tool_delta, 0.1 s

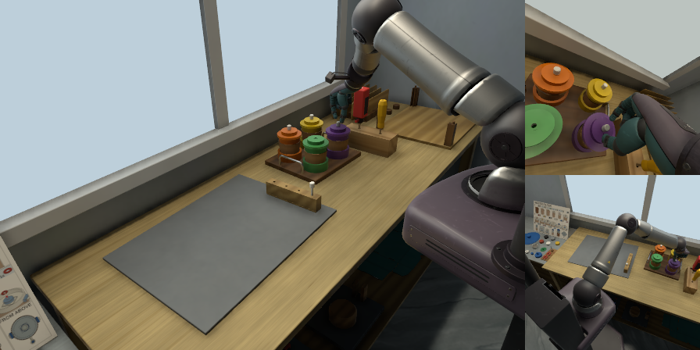R 235 484 1238, 0 100 0, -34 0 94, 16, tips 15 25 124, 16 68 125, 6 44 69, -10 40 63, -22 39 57. Base. Camera 645, -3 49 87, 100 5 0

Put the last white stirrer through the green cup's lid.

R532465473500500496501t500500500i500499500m500501502r500500502l500500502 B500500500
